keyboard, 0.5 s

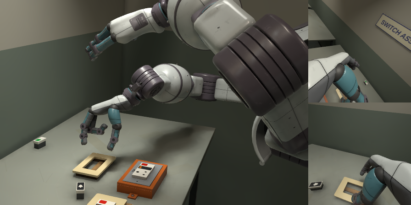R -149 481 1139, -14 91 -38, -95 -2 30, 46, tips 21 13 153, 21 104 155, 8 54 93. L -105 156 1086, -38 55 74, 77 -26 59, 119, tips 21 14 152, 30 -130 154, 6 -130 154. Base. Camera 1420, 2 28 96, 100 -7 0

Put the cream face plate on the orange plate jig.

R> a2 f41 s10
